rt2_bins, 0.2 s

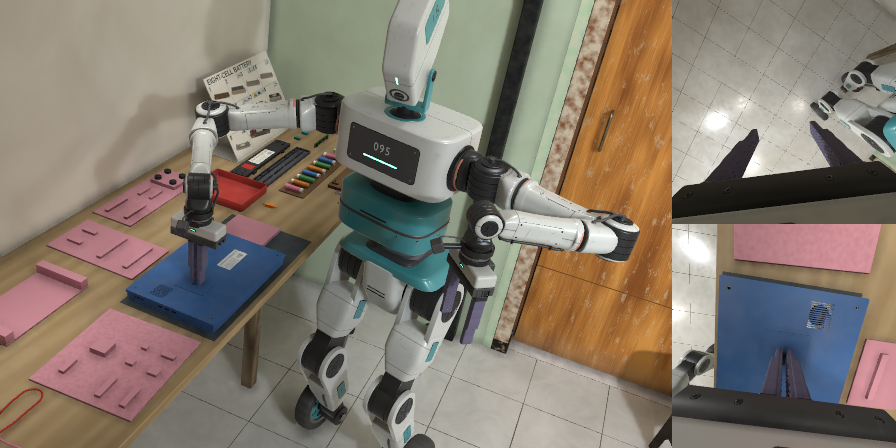R 486 -261 47, 0 0 -100, 26 -97 0, 7. L 304 355 175, 0 -1 -100, -57 -82 1, 94. Base. Camera 1450 816 1094, -70 -50 -51, -63 77 12

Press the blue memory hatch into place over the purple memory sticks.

0 128 128 128 128 128 128 221 128 128 128 128 128 128 67 128 128 128
